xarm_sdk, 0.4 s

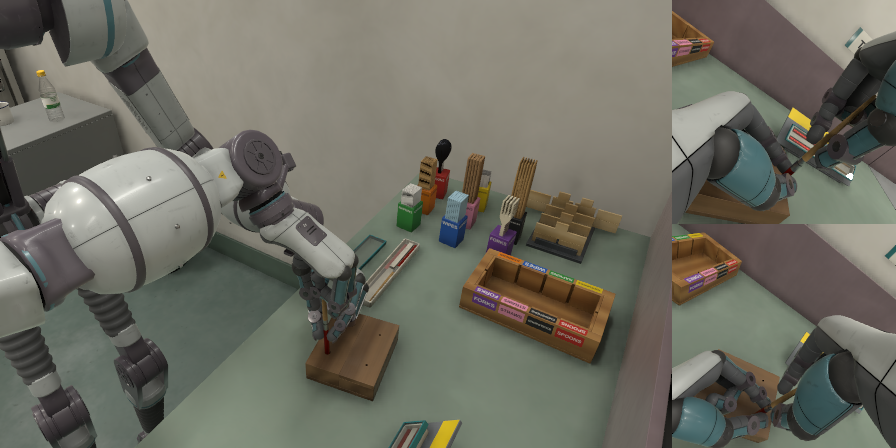R 581 237 151, 0 -1 -100, 98 22 0, 5, tips 20 39 153, 24 75 155, 9 55 83. L 578 245 83, 47 -81 -35, -87 -50 -1, 0, tips 22 -45 153, 25 -69 155, 9 -56 78. Camera 976 -158 706, -56 59 -58, 73 68 0
right.set_servo_cartesian([581.0, 236.9, 150.5, -180.0, 0.7, 102.6])
right.set_gripper_position(39)
right.move_thumb(19.9, 39.1, 153.1)
right.move_index(23.9, 75.0, 154.9)
right.move_middle(9.0, 54.9, 82.5)
left.set_servo_cartesian([578.5, 245.0, 83.4, -179.1, -69.8, -60.8])
left.set_gripper_position(0)
left.move_thumb(21.7, -45.3, 152.9)
left.move_index(24.7, -68.8, 155.2)
left.move_middle(8.6, -55.5, 78.4)

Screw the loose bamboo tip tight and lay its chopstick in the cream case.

right.set_servo_cartesian([581.3, 236.5, 151.7, -180.0, -0.3, 145.4])
right.set_gripper_position(44)
right.move_thumb(21.0, 39.0, 153.1)
right.move_index(23.6, 75.9, 155.0)
right.move_middle(8.1, 55.2, 90.9)
left.set_servo_cartesian([578.6, 244.5, 83.7, -179.0, -69.7, -60.9])
left.move_thumb(24.2, -56.9, 149.3)
left.move_index(26.4, -57.2, 151.5)
left.move_middle(8.6, -55.5, 78.3)
